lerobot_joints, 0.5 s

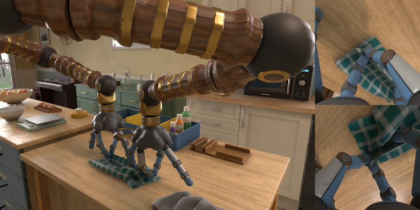R joints 58 82 -118 128 65 -74 74, 480 -222 30, 0 0 -100, 100 5 0, 0, tips 0 -6 176, 75 0 179, 0 13 178, -146 0 158. L joints 30 78 -112 117 69 -77 -86, 506 26 29, 0 0 -100, 100 5 0, 0, tips 0 8 180, 115 0 177, -1 -11 180, -116 0 177. Torso joints 412. Base. Camera -70 -678 437, 77 60 -23, 61 -79 0
{"right_j1.pos": 57.6, "right_j2.pos": 81.7, "right_j3.pos": -118.2, "right_j4.pos": 128.3, "right_j5.pos": 64.8, "right_j6.pos": -74.1, "right_j7.pos": 73.9, "right_grip.pos": 0, "right_thumb_x.pos": 0.0, "right_thumb_y.pos": -5.7, "right_thumb_z.pos": 176.0, "right_index_x.pos": 74.6, "right_index_y.pos": -0.1, "right_index_z.pos": 178.9, "right_middle_x.pos": -0.2, "right_middle_y.pos": 13.0, "right_middle_z.pos": 178.1, "right_ring_x.pos": -145.9, "right_ring_y.pos": -0.2, "right_ring_z.pos": 157.6, "left_j1.pos": 30.5, "left_j2.pos": 77.8, "left_j3.pos": -111.5, "left_j4.pos": 117.2, "left_j5.pos": 68.8, "left_j6.pos": -76.9, "left_j7.pos": -85.7, "left_grip.pos": 0, "left_thumb_x.pos": 0.0, "left_thumb_y.pos": 7.5, "left_thumb_z.pos": 180.0, "left_index_x.pos": 115.3, "left_index_y.pos": 0.2, "left_index_z.pos": 177.2, "left_middle_x.pos": -1.1, "left_middle_y.pos": -10.6, "left_middle_z.pos": 180.2, "left_ring_x.pos": -115.7, "left_ring_y.pos": -0.2, "left_ring_z.pos": 177.2, "t1.pos": 412.0, "forward.pos": 0.0, "left.pos": 0.0, "turn_left.pos": 0.0}

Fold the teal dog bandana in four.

{"right_j1.pos": 57.6, "right_j2.pos": 81.7, "right_j3.pos": -118.2, "right_j4.pos": 128.3, "right_j5.pos": 64.7, "right_j6.pos": -74.1, "right_j7.pos": 73.9, "right_grip.pos": 6, "right_thumb_x.pos": 0.0, "right_thumb_y.pos": -12.7, "right_thumb_z.pos": 179.0, "right_index_x.pos": 75.0, "right_index_y.pos": -0.1, "right_index_z.pos": 179.3, "right_middle_x.pos": -0.2, "right_middle_y.pos": 20.0, "right_middle_z.pos": 179.2, "right_ring_x.pos": -145.7, "right_ring_y.pos": -0.2, "right_ring_z.pos": 157.7, "left_j1.pos": 30.5, "left_j2.pos": 77.8, "left_j3.pos": -111.6, "left_j4.pos": 117.2, "left_j5.pos": 68.7, "left_j6.pos": -76.9, "left_j7.pos": -85.7, "left_grip.pos": 0, "left_thumb_x.pos": 0.0, "left_thumb_y.pos": -22.3, "left_thumb_z.pos": 159.0, "left_index_x.pos": 115.7, "left_index_y.pos": 0.2, "left_index_z.pos": 176.5, "left_middle_x.pos": -0.1, "left_middle_y.pos": 30.8, "left_middle_z.pos": 147.9, "left_ring_x.pos": -115.7, "left_ring_y.pos": -0.3, "left_ring_z.pos": 176.6, "t1.pos": 412.0, "forward.pos": 0.0, "left.pos": 0.1, "turn_left.pos": 0.0}
